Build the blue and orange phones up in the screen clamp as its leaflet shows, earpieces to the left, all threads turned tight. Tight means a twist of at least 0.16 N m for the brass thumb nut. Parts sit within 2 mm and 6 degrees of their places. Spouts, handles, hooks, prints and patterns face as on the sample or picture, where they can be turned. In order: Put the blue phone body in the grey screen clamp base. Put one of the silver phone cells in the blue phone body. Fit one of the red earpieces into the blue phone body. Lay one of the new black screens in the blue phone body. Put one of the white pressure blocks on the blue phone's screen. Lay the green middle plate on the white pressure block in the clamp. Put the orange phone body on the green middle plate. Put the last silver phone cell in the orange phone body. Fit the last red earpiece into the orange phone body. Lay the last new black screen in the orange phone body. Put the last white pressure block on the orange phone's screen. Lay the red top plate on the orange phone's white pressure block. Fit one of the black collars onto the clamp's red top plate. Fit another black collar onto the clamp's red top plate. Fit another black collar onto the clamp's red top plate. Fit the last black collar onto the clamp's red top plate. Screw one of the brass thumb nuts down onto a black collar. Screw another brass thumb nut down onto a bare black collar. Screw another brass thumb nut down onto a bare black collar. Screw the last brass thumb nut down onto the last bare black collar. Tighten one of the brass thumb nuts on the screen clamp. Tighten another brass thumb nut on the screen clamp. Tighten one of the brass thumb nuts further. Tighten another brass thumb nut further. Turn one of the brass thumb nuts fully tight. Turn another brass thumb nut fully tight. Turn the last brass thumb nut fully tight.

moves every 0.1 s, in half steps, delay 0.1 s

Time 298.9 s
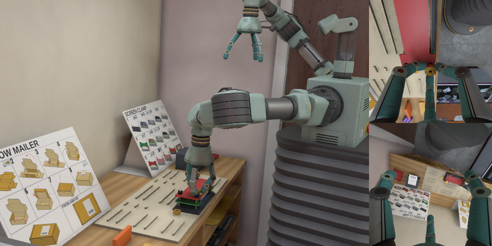C512 R562518658500600500447500415142t500418647i571541647m429541647e610487701 L518623576500600500597500522022t500518647i517491647m485489646e533544510

L502498501502382501500t500504500i503498500m496499500
L502498501500366500500t500505500i504497500m495498500
L503496499500360500500m496499500
L502496501500360500500
L504496500499358502500t500501500e499506502
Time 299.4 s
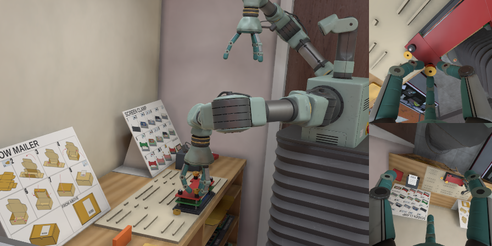C512 R562517658500600500447500415142t500418647i571541647m429541647e610487700 L518623576500600500538500592032t500524647i521488647m479487646e534547510

L502498501499358502500
L504496502501360503500
L502496501502360501500
L504496500502360501500
L503498499500358500500e497504501
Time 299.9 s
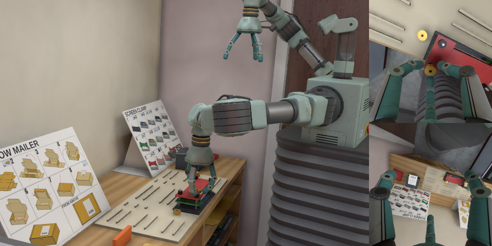C512 R562517658500600500447500415142t500418647i571541647m429541647e610487700 L518623576500600500434500575034t500525647i522488647m478488646e534549509

L504498502500358500500
L502498501500360500500
L504498502500360500500
L502496501502360501500
L502496501502358501500i498500499
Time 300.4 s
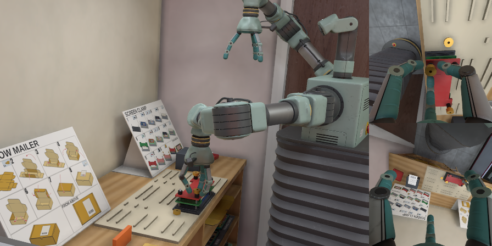C512 R562518658500600500447500415142t500418647i571541647m429541647e610487701 L518623576500600500403500475034t500525647i522488647m478488646e534551509

L503496499500358500500t500496499i494503498m504503499e498506504
L504498500500358500500t500498500i499501500m502501500
L504496502500360500500t500495498i495503498m505503498
L504498502500364500500t500498501i499501501m501501501
L502496501500384500500t500497501i497502501m503501501
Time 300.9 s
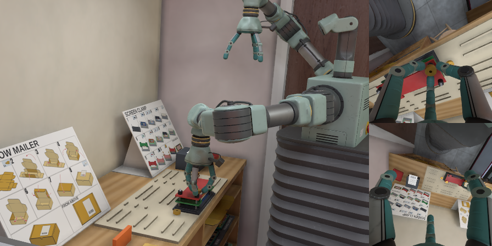C512 R562518658500600500447500415142t500418647i571541647m429541647e610487701 L518623576500600500480500402025t500521646i518490646m482490645e535553509

L502498501500412500500t500497501i498501501m502501501
L502496501500452500500t500495500i496502500m504502500
L504498500500488500500t500499500i499500500m504503500
L504496500499522502500t500496498i495502498m504503498
L504498500499548502500t500492496i488506494m510506494e496492504
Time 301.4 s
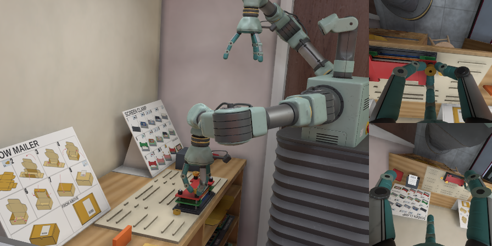C512 R562517658500600500447500415142t500418647i571541647m429541647e610487701 L518623576500600500529500404021t500518647i517491647m484490647e535554509

L504498500500578500500t500490495i487508493m512507493
L502496501500602500500t500491496i489508494
L502496501500616500500
L502496501500620500500t500490495i489509493m513507493
L502496501500622500500t500489495i487510492m514507492
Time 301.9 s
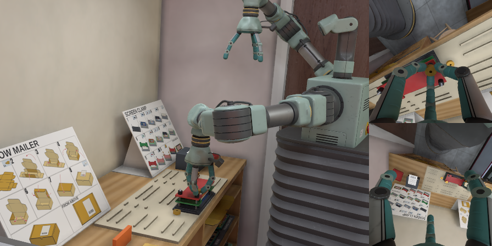C512 R562517658500600500447500415142t500418647i571541647m429541647e610487700 L518623576500600500459500409019t500517646i514491646m484491646e535553509

L502496501500622500500t500488494i486511491m516508491
L502496501499622502500e496488504
L502496501499618502500i485511491
L504496502500600500500
L504496502500578500500
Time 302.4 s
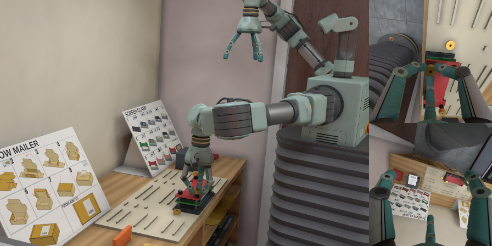C512 R562517658500600500447500415142t500418647i571541647m429541647e610487701 L518623576499600500402499480018t500517646i515491646m485491646e534551509

L504496502500546500500
hold
hold
hold
L503496499500520500500
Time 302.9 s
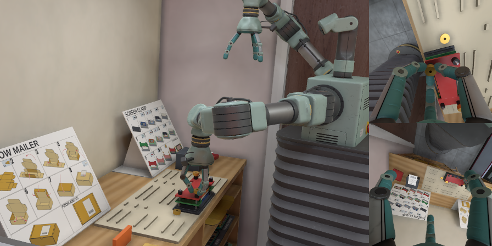C512 R562518658500600500447500415142t500418647i571541647m429541647e609487701 L518623576500600500400500507018t500517646i515491646m485491646e534550509

L503496499500546500500
L502496501500578500500
L502496501500602500500
L504496502500616500500
Re497502496 L504496502499622502500i485511491m514510492e496486504
